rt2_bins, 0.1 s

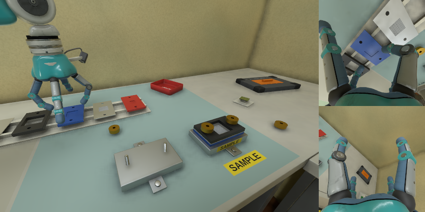R 358 -372 441, 92 30 -24, 33 -94 7, 126, tips 0 -73 123, 72 0 123, 0 72 123, -72 0 123. L 509 193 48, -1 -1 -100, 31 -95 0, 59, tips 0 36 117, 95 0 109, 0 -36 117, -95 0 109. Base. Head -6 29. Camera 167 -10 219, 87 -10 -48, -11 -99 0

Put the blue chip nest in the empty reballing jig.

0 128 128 128 128 128 128 0 128 128 128 128 128 128 128 128 128 128 128 128 129 128 123 128 128 128 136 128 128 128 128 128 128 128 128 128 128 128 128 128 128 128 128 128
